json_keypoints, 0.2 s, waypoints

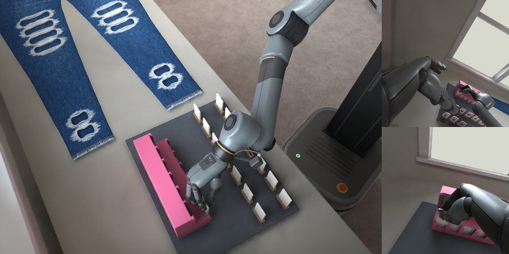R 761 -160 117, 34 34 -88, 88 -45 17, 0, tips 17 38 124, 24 52 125, 6 54 124, -14 42 57. L 528 152 398, 23 -85 -47, -96 -26 0, 96, tips 17 13 122, 29 -106 124, 6 -107 125, -18 -107 121. Camera 951 14 946, -34 -37 -86, -69 72 -4
{"right": {"points": [720.7, -200.2, 222.2, 752.5, -155.4, 115.1, 770.0, -164.4, 118.4], "thumb": [16.5, 37.9, 123.5], "index": [23.9, 52.5, 125.3], "middle": [5.6, 54.4, 124.2], "ring": [-13.5, 42.4, 56.7]}, "left": {"points": [499.9, 253.9, 454.3, 471.7, 136.3, 398.2, 583.6, 166.9, 398.0], "thumb": [16.8, 12.6, 122.0], "index": [29.1, -105.9, 123.5], "middle": [5.6, -106.9, 124.6], "ring": [-18.0, -107.0, 121.0]}}

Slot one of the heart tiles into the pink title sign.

{"right": {"points": [717.3, -198.2, 216.5, 752.5, -155.3, 109.7, 769.8, -164.5, 113.5], "thumb": [17.6, 42.4, 122.1], "index": [23.9, 49.0, 124.3], "middle": [5.6, 52.9, 123.7], "ring": [-13.5, 43.0, 56.8]}, "left": {"points": [499.9, 254.0, 454.2, 471.7, 136.4, 398.3, 583.6, 166.9, 398.0]}}
